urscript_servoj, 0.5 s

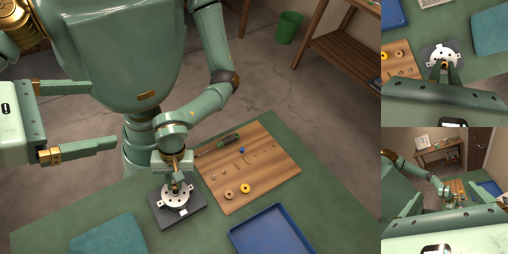R joints 67 51 -33 107 -81 91 -62, 415 -146 535, -3 91 -41, 100 2 -3, 110. L joints 43 3 -60 93 66 -118 -105, 437 -43 160, 27 -13 -95, -47 -88 -1, 18. Torso joints 436. Base. Camera 683 -125 820, -50 27 -82, 48 88 0
servoj([1.1615, 0.8946, -0.5748, 1.8597, -1.4135, 1.5957, -1.0843]) # right
rq_move(0) # right
servoj([0.7470, 0.0545, -1.0407, 1.6299, 1.1453, -2.0542, -1.8297]) # left
rq_move(214) # left
set_torso([0.436])
set_base([0.000, 0.000, 0.0000])

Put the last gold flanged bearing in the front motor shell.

servoj([0.7191, 0.0627, -1.0853, 1.5574, 1.0428, -1.9022, -1.9080]) # left
rq_move(254) # left
set_base([0.000, 0.000, -0.0001])
